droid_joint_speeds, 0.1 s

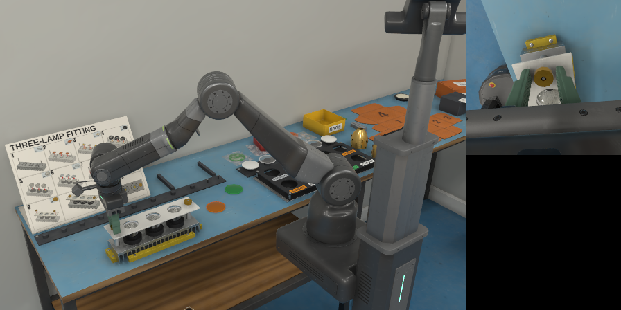R joints -64 57 57 0 66 161, 403 549 108, 0 0 -100, 99 -13 0, 33. Torso joints 469. Base. Camera -808 946 975, 74 -50 -46, -56 -83 -1

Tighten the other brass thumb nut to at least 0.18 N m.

[0.01, 0.00, 0.00, 0.00, 0.00, 0.10, 0.64, 0.000, 0.000, 0.000, 0.00]
